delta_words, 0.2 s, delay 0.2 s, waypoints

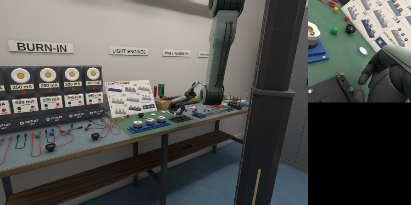R 164 400 1243, -10 99 5, -89 -11 45, 3, tips 22 40 129, 24 72 131, 8 52 89, -13 48 79. Base. Camera 1233, 0 24 97, 100 -2 0

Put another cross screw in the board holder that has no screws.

R left 6 down 14 near 6 tipaway 0 open 1t500500500i500500500m500500500r500500500 B500500499
